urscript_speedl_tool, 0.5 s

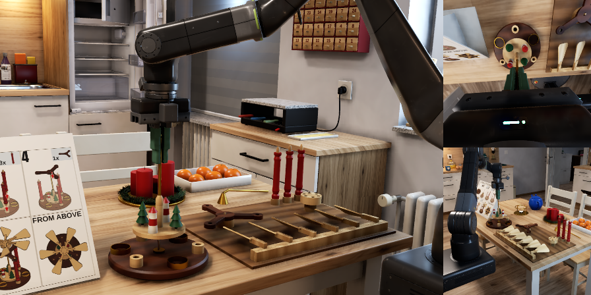R -118 223 1064, 0 100 0, 83 0 56, 6. Base. Camera 449, 1 18 98, 100 -3 0

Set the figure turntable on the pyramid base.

speedl(in_tool([0.001, 0.000, 0.077, 0.00, 0.00, 0.00]), a=5)
rq_move(244)
set_base([0.000, 0.000, 0.000])
